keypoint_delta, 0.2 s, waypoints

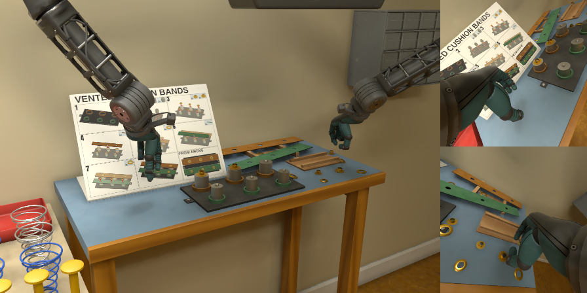R 371 421 1275, -1 100 4, -23 -4 97, 9, tips 17 30 106, 18 64 107, 7 43 74, -10 40 66. L -168 391 1001, 1 100 0, 0 0 -100, 51, tips 15 -14 125, 24 -80 125, 7 -80 125, -10 -40 66. Base. Camera 500, 0 31 95, 100 0 0

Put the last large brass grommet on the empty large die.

R522537506500500505501501496t500500500i500500500m500500500r500500500 L500500500499500504499500495t500501500i500500500m500500500r500500499 B500500500
